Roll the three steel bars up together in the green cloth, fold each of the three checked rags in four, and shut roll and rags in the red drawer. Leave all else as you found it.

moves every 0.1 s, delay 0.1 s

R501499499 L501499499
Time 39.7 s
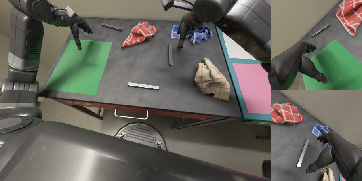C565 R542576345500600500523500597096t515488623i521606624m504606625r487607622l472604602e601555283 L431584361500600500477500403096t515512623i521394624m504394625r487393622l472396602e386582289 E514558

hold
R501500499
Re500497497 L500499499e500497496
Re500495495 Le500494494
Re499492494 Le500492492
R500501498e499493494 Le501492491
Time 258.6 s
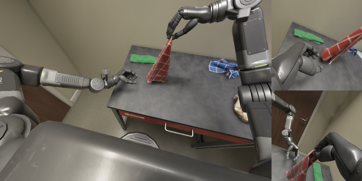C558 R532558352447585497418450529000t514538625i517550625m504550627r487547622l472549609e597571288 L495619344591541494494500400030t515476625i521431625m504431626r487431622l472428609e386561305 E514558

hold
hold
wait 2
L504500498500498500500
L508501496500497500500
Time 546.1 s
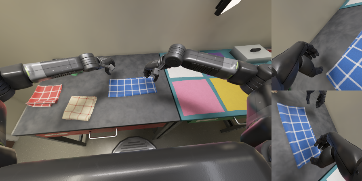C557 R520616350508600497427508567039t515520624i521574626m504574625r487574622l473576610e605564302 L457621371505599515470515406038t515480624i521426625m504426626r487426622l472424609e388557292 E495556

R489503489502487500500 L514497496498518501500
R489504490502488500500 L514497496498517501500
R489504491502487501500 L515498496498517502500
R489504491501487501500e497500503 L515499496499517502500
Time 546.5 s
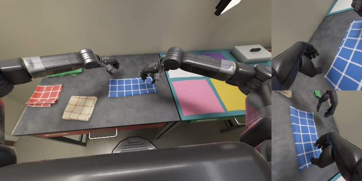C557 R515618346508600501416506554039t515520624i521574626m504574625r487574622l473576610e604565302 L462621370507599510449512415038t515480624i521426625m504426626r487426622l472424609e390552294 E495556

R489504492501487501500e496499504 L516499496500518502500
R488504493502488501500 L517500495500518502500
R487505492502488501500 L517501495500518502500
R487506492502487502500 L518502495500517502500
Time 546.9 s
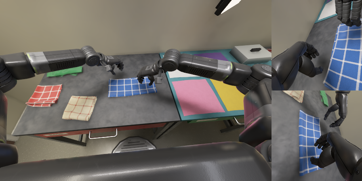C557 R511620344506600504408504539039t515520624i521574626m504574625r487574622l473576610e602565303 L468621368506600508431510429038t515480624i521426625m504426626r487426622l472424609e393550297 E495556

R486506492501487502500 L519504495501517502500
R486507493501487502500 L520505494501518503500
R485507493502487501500 L520506494501518503500e516511509
R485508494502487501500 L521507494500518503500e518511509
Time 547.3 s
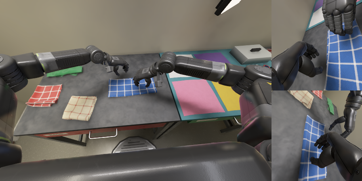C557 R506623341503600506403502524039t515520624i521574626m504574625r487574622l473576610e600567305 L475622367505600507416508446038t515480624i521426625m504426626r487426622l472424609e398554300 E495556

R483509493502487501500 L521508494501517502500e519512509
R484509495501488502500 L522509493501517502500
R483510494501488502500 L522510493501517502500
R484509495501488501500 L521510494500516503500
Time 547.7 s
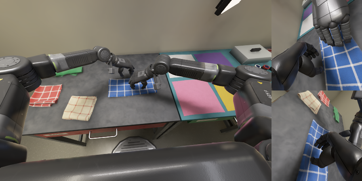C557 R500626339500600509400500507039t515520624i521574626m504574625r487574622l473576610e595570307 L483626365503600507406505467038t515480624i521426625m504426626r487426622l472424609e405558303 E495556

R485508495502489501500 L519509495500515502500
R488506497502491501500 L515507495501512502500
R491504497501494501500 L511505496501508501500
L506502497501504501500
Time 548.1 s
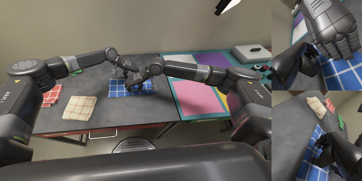C557 R494630338497599510400498493039t515520624i521574626m504574625r487574622l473576610e591572309 L490630363501600507401502486038t515480624i521426625m504426626r487426622l472424609e412563306 E495556

R497500498 L503501498500502500500
hold
L500499499
hold
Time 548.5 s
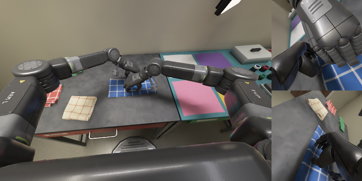C557 R493630338497599510401498490039t515520624i521574626m504574625r487574622l473576610e589573309 L492631362501600507401502490038t515480624i521426625m504426626r487426622l472424609e414564306 E495556

hold
hold
L499498500
hold
hold
L499499499
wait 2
R500503499 L500503498
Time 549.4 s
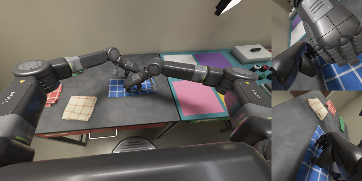C557 R493631338497599510401498490039t515520624i521574626m504574625r487574622l473576610e589573309 L492630363501600507401502490038t515480624i521426625m504426626r487426622l472424609e414564306 E495556

R500507499 L500507498
R500513499 L499513499
R500515499 L499515499
R500513499 L499514499
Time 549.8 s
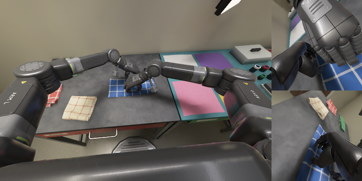C557 R493633338497599510401498490039t515520624i521574626m504574625r487574622l473576610e589574309 L492633363501600507401502490038t515480624i521426625m504426626r487426622l472424609e415565306 E495556

R499509499 L500509499
R500504499 L499504499
R500504499 L499504499
Rt501501501
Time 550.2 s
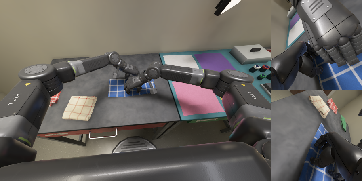C557 R493636338497599511401498490039t514519624i521573625m504574625r487574622l473576610e588576309 L491636363501600507401502490038t515480624i521426625m504426626r487426622l472424609e416568306 E495556

hold
hold
Rt501503500i500498500m500499500r500496500l500496500 Lt500497500i500501500m500501499r500504500l500504500
Rt501511498i500494499m500497499r500493500l500494500 Lt501490499i500504500m500503499r500506500l500506500
Rt502518496i500490498m500495499 L499504499500500499500t501483497i500508499m501505499
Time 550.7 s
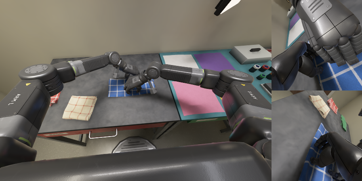C556 R493636338497599511400498490038t515520625i521573625m504573625r487572622l473574610e588576309 L491636363501600507401502490038t515479624i521427625m504427625r487428622l472426609e416568306 E495556

R500504499499499502500t502521495i500490498m500494499r500496500l500496500 Lt502480495i500510498m501506499r500503500
Ri500492498m500495499r500497500l500497500 Lt502484496i500510498m500506499r500503500l500503500
R501503499500500501500t501509498i500493499m500495499r500496500l500496500 Lt501490497i500508498m500505499r500504500l500504500
Rm500496499r500496500l500496500 L498502499500500499500m500504500r500504500l500504500
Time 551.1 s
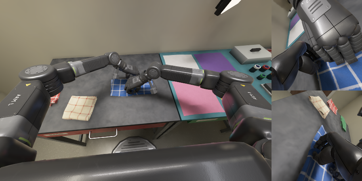C557 R493637338495599510401496489010t516540620i521563623m504567624r487566622l473568610e589577308 L492637363502600507401503490009t517460620i521436623m504434624r487433622l472431609e416568306 E495556

R501502498500500500500t500505499i500495500m500496500r500496500l500496500 Lt500496499i500505499m500504500r500504500l500504500
Ri500495500m500496500r500497500l500496499
Rt501505499r500497500 Lt500496500i499505500m500503500r500503500l500503500
R501502499500500500500t501505499i500495499m500497500r500497500l500497500 L499501499500500500500t500495499m500503499r500503500
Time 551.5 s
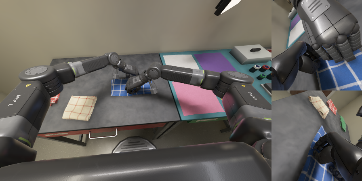C557 R493637338495599511401496490003t516543620i521559624m504562624r487562622l472563609e589577308 L492637363503600507401504490004t516457620i521439623m504437624r487437622l472435609e415569305 E495556

R501502499500500501500t501506499i500495499m500497500r500497500l500497500 Li500506499l500502500
Rt501506498i499494499m500497500r500497500 L498502499500500499500t501494498i500507498m500504499r500503500l500503500
Rt501507497m500496499r500497500l500497500
R501503498t501508497i499493498r500497500
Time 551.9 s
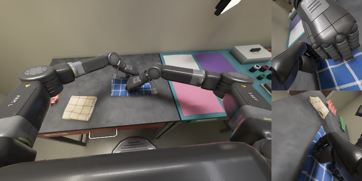C557 R493637338493599511401494490001t516543621i521558624m504560624r487558622l472560609e589577308 L491637363504600507401505490002t516456620i521440624m504438624r487441622l472438609e415569305 E495556

R501503498499500500500i500493498m501496499l500498500 Lt501494498m500504499
Rt501509497i500492498 Lr500501500
Rr500498500l500499500 L499502499500499499500l500501500
R501503498500500500500m500496499l500499500 Lt501493498i500507498
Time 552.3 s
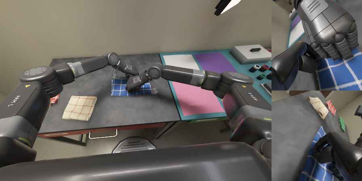C557 R493636338493599510401494490000t516543621i521557625m504559624r487556622l472558609e590577308 L491637363505600507401505490001t516456620i521440624m504439624r487442622l472439609e415570305 E495556

Rt501510496i500492497l500498500 Lm500504499
R501503498500500501500i500491497r500498499 L499502499500500500500r500501500
Rm500496498 Li499508498l501501500
Rt501511496 Lt500493497
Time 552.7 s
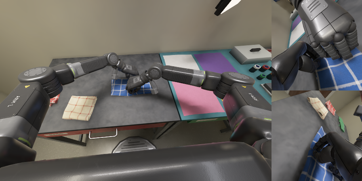C557 R493636338491599510401492490000t516543621i521557625m504558625r487555622l472556609e590578308 L492637363506600508401507490001t516456620i521440624m504440624r487443622l472440609e414570305 E495556

L499502500500500500500m500504499r500501500
Rm500496499 Lt501492497i500508498m500505499l500501500
hold
Rl500499500 Lr500501500
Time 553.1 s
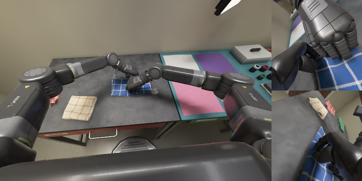C557 R493636339491599510401492490000t516543621i521557625m504558625r487554622l472555609e590578307 L492636363506599508401507490000t516456621i521441625m504441625r487444622l473442609e414570305 E495556

Rt501511496i499490497m501495498r500498500 Lt501491497i499509497m501505498l500501500
L498503499
Lr500501500
Rt501512495m500495498 Ll500501500
hold
Lt501491496
hold
R501501498t501511496 L499500500t500492497e500496501
R501497498t501510497i500491497l500499500 L499496500t500493498i500508498
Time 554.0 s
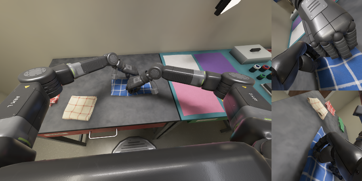C557 R493636338491599510401492490000t516543622i521557625m504558625r487554622l472555609e590578307 L492636363506599508401507490000t516456621i521441625m504441625r488445622l472443609e414570305 E495556

R501491498t501509497 L499490500t500494498m500504499
R500483498r501498500e502489503 L499483499
R500478498m500496499 L499477499m500504499r500501500l500501500
R499475498 L500475498
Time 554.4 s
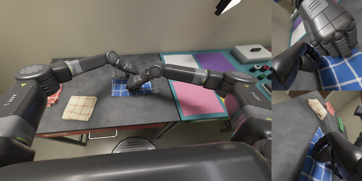C557 R493633338492599510401493490000t516543622i521557626m504557625r487552622l472554609e591576307 L491633363506600508401507490000t516456621i521441625m504442625r488445622l472443609e413567305 E495556

R500479499t500508497 L500478499
R500484499 L500483499t500494498
R500490499l500499500 L499490499
Ri499492497
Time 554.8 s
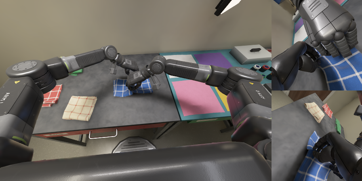C557 R493626338492599510401493490000t516543622i521557625m504557625r488552622l472554609e592572308 L491626363506600508401507490000t516457622i521441625m504442625r488446622l472444609e411563305 E495556

L500498499r500501500
hold
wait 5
R500492499 L500493499
R500485499 L500486498
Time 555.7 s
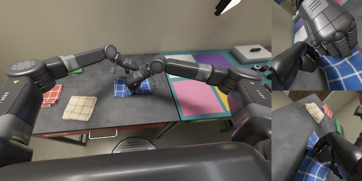C557 R493625338492599510401493490000t516543622i521557625m504557625r488552622l472553609e592572308 L491625363506600508401507490000t516457622i521441625m504442625r488447622l472444609e411563305 E495556

R500476499 L501476499
R501473498 L501472498500501500500e498484502
R501470498 L502469498e499482503
R502471498500501499500 L502471498e499482502
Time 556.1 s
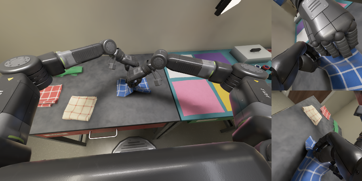C557 R493617338492599510401493490000t516543622i521557625m504557625r488552622l472553609e593569309 L492617362506600508401507490000t516457622i521441625m504442625r488447622l472444609e410559306 E495556

R502472498 L503472498
R503473497 L504473497
R505474494 L506473494
R508473491 L509473491
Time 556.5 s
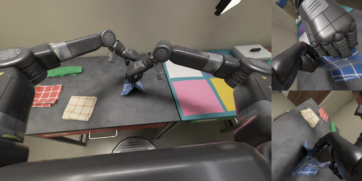C557 R494607337492599510401493491000t516543622i521557625m504557625r488552622l472553609e594564310 L493607362506600508401507490000t516457622i521441625m504442625r488447622l472444609e410553306 E495556

R512473487e515485494 L512473487
R514475484e517486492 L514475484
R516480481e518488490 L515480481
R516485480 L516484480
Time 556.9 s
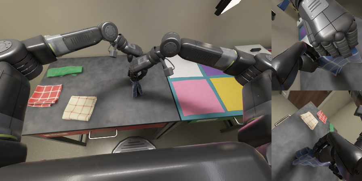C557 R499597332492599510401493491000t516543622i521557625m504557625r488552622l472553609e598559308 L498597357506600508401507490000t516457622i521441625m504442625r488447622l472444609e410547306 E495556

R516490480 L516490480e503489501
R516494480 L516494481e504489501
R516497480 L516497480
R516498478 L517498478
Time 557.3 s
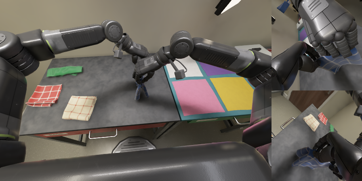C557 R505594325492599510401493491000t516543622i521557625m504557625r488552622l472553609e605556303 L504594350506600508401507490000t516457622i521441625m504442625r488447622l472444609e411542307 E495556

R516498477 L517497477
R517498476 L517498476
R517498477 L516498477
R515498479 L515498478
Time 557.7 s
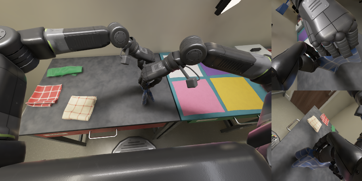C557 R512593317492599510401493491000t516543622i521557625m504557625r488552622l472553609e612555297 L511593342506600508401507490000t516457622i521441625m504442625r488447622l472444609e413540307 E495556

R512499482 L512498482e506490501
R508499486 L509499486
R504499492 L504499492
hold
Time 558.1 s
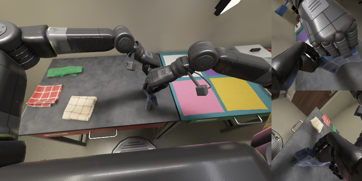C557 R516594311492599510401493491000t516543622i521557625m504557625r488552622l472553609e617555291 L515593336506600508401507490000t516457622i521441625m504442625r488447622l472444609e415537308 E495556

L499499499
R499499499
hold
hold
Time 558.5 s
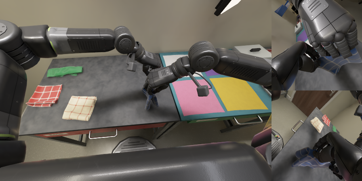C557 R517594311492599510401493491000t516543622i521557625m504557625r488552622l472553609e618555290 L515594336506600507401507490000t516457622i521441625m504442625r488447622l472444609e415537308 E495556

hold
hold
hold
hold
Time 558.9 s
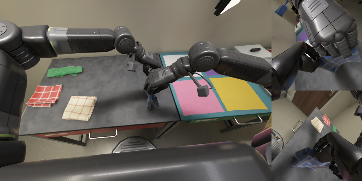C557 R517594311492599510401493491000t516543622i521557625m504557625r488552622l472553609e618555290 L516594336506600508401507490000t516457622i521441625m504442625r488447622l472444609e415537308 E495556

hold
hold
hold
hold
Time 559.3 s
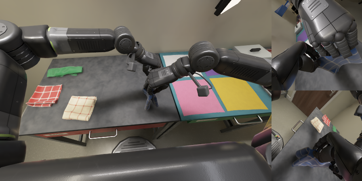C557 R517594311492599510401493491000t516543622i521557625m504557625r488552622l472553609e618555290 L516594336506600508401507490000t516457622i521441625m504442625r488447622l472444609e415537308 E495556

hold
hold
R498505499500500499500 L498505499500500499500
R497511499500500498500 L497511499500500497500
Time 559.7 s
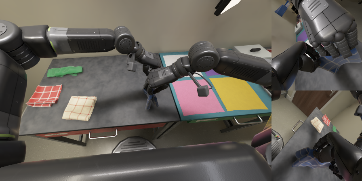C557 R517594311492599510401493491000t516543622i521557625m504557625r488552622l472553609e618555290 L516594336506600508401507490000t516457622i521441625m504442625r488447622l472444609e415537308 E495556

R494517499500500496500 L494517498500500496500
R491518498501500495500 L490518498501500494500
R484516497501500493500 L484516498501500493500
R479513496501500492500 L478513497501500492500
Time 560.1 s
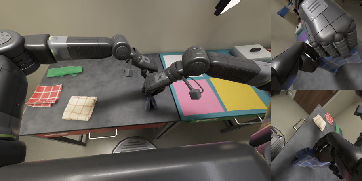C557 R515600311497599510400498491000t516543622i521557625m504557625r488552622l472553609e615557292 L513600336512599508401512491000t516457622i521441625m504442625r488447622l472444609e412542307 E495556

R474510497501500492500 L475510497501500492500
R474509497501500492500 L473509497501500492500
R473509497501500493500e466500529 L474510497501500492500e472518483
R474509496501500493500 L475510496500500493500
